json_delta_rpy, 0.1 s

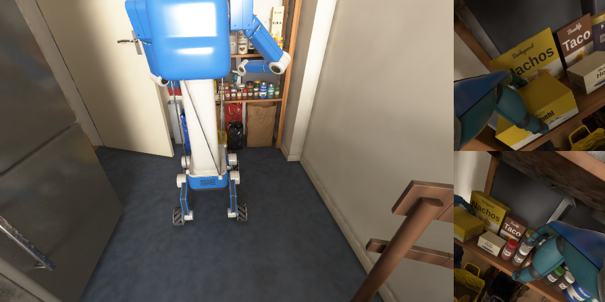R 525 -224 691, 24 26 -93, 97 -1 24, 72, tips 15 4 124, 21 91 125, 4 91 125. L 622 51 570, 23 -27 -94, -97 1 -24, 89, tips 16 4 124, 22 -102 125, 4 -98 125. Base. Camera -1050 -103 1103, 83 -2 -56, -5 -100 -3

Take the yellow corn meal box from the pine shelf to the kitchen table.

{"right": {"grip": 0.78}, "left": {"position": {"x": -0.4, "y": -0.1, "z": 1.0}, "grip": 0.77}}
